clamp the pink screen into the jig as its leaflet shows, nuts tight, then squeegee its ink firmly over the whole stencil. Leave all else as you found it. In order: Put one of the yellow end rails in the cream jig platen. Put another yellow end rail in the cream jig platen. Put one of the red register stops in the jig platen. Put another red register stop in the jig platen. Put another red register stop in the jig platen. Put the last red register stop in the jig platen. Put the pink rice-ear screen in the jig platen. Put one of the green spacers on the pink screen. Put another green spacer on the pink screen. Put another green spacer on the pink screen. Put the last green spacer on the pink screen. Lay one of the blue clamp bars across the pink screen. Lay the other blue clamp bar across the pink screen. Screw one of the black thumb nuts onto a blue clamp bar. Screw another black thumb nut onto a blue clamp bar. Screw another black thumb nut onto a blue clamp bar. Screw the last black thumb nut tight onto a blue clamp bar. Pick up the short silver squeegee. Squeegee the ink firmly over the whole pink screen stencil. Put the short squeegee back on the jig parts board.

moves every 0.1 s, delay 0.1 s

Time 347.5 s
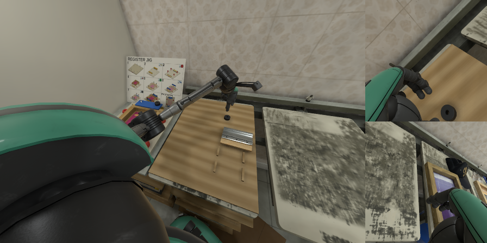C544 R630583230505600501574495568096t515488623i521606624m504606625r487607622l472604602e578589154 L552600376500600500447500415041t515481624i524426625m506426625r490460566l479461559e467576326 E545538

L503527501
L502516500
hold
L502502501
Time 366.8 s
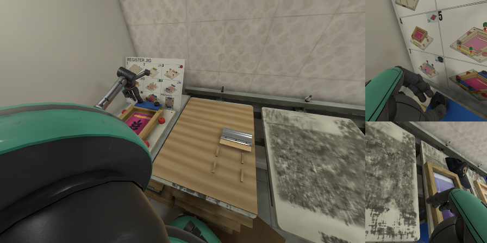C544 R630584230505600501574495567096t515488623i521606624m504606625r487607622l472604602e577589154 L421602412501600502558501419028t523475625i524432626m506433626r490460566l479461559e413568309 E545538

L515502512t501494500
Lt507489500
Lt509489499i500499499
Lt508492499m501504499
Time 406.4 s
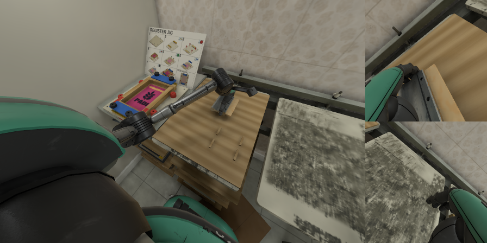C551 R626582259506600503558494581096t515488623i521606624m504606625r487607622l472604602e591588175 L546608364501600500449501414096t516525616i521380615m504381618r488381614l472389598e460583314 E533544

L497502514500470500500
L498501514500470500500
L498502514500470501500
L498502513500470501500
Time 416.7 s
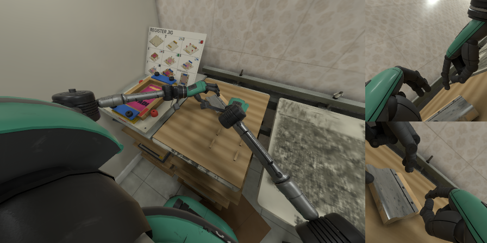C551 R550609349518594529549466580000t533578595i529610621m505540564r490538558l478538555e570590239 L529601370574567507433574494050t515485624i524421625m506420625r490460566l478461559e422560320 E533544

R503505501
hold
hold
R502502501
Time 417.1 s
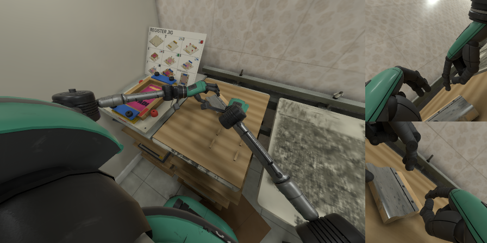C551 R551610350518594529549466580000t533578595i529610621m505540564r490538558l478538555e570590239 L529601370574567507433574494050t515485624i524421625m506420625r490460566l478461559e422560320 E533544

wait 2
R502508499 L502509503500501500500
R501515498500499500500 L504517505
R501519499 L504520505500501500500
R501517500 L504517504
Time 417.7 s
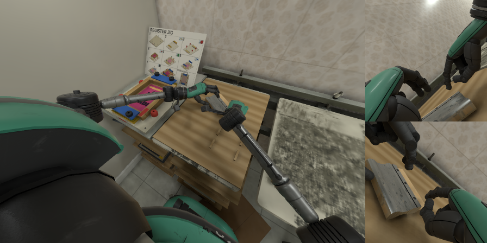C551 R550613349518594529548466581000t533578595i529610621m505540564r490538558l478538555e571591238 L530604371574567507433574494050t515485624i524421625m506420625r490460566l478461559e424561320 E533544

R502516500 L504514503
R502515500 L504512502
R502514501 L503509502
R501516501
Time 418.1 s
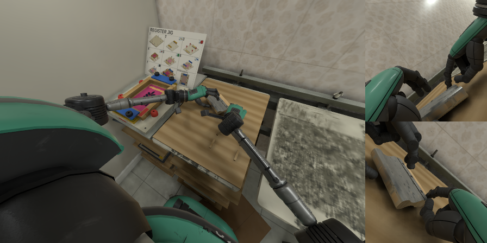C551 R551618349518594530548465581000t533578595i528612620m505540564r490538558l478538555e570592237 L531609372574567507434575495049t515484624i524421625m506420625r490460566l478461559e427564320 E533544

R501513501
Ri501496502 Lt500504501
R502509501 L503505502499501500500
Ri501494503 Lt501505501
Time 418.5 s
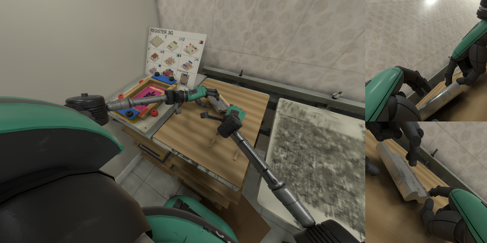C551 R551620350518593531548464580000t533578595i528617618m505540564r490538558l478538555e570592237 L531609372574567507433574495048t514483624i524421625m506420625r490460566l478461559e427564321 E533544

Ri501492504
Ri502491504 Lt501506500
Ri502490504 L505503502
Ri501489505 L508501503t501507500
R501508501497499501500i501488505 L511501504
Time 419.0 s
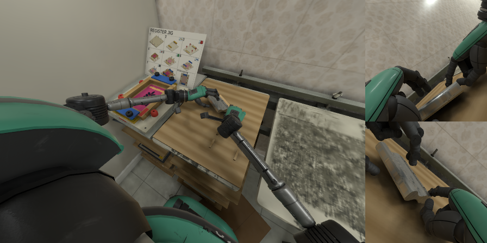C551 R551620350519593532548463580000t533578595i529617618m505540564r490538558l478538555e570592237 L531609372574567506433574495049t515484624i524421625m506420625r490460566l478461559e427564321 E533544

Ri501487505 L514502506
Ri501486505 L515503506
Ri501485505 L514503506
R501508501i500484505 L510504505t499500500
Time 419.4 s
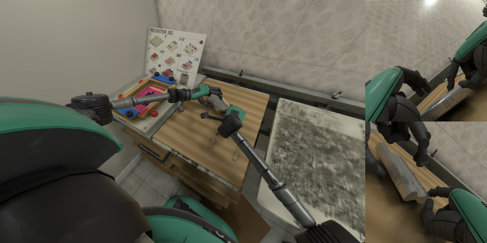C551 R551620350518593532548463580000t533578595i529615619m505540564r490538558l478538555e570592237 L535608373574567506433574495053t516489624i524421625m506420625r490460566l478461559e431565322 E533544

R501507501i500483505 L507504504
R501503500i500482506e496498506 L505503504t498499501
R501500499i500481505 L505502504t498498501
R503496498i500482505 L505498503500499501500
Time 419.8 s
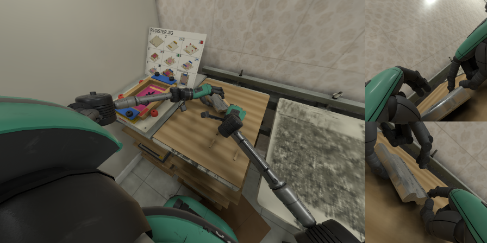C551 R551619350518593532548464580000t533578595i529612620m505540564r490538558l478538555e570592237 L537608374574567505433574495054t517489624i524421625m506420625r490460566l478461559e433565323 E533544

R505492497 L506494502500498502500t497497500
R506488494i499487503 L507488502500496503500t498496500
R506485491 L508485502500494504500
R507482487i499495501 L510484503499493505500t500496499
